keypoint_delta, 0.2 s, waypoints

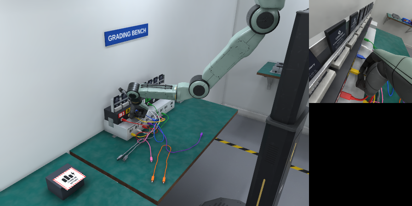R -114 764 1318, -33 94 2, 62 20 75, 0, tips 22 46 128, 25 63 130, 8 52 85, -13 48 75. Base. Camera 860, 1 45 90, 100 -2 0

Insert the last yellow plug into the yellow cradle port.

R495500503499500499499500499t505528480i507473478m500500496r500500497 B500500500
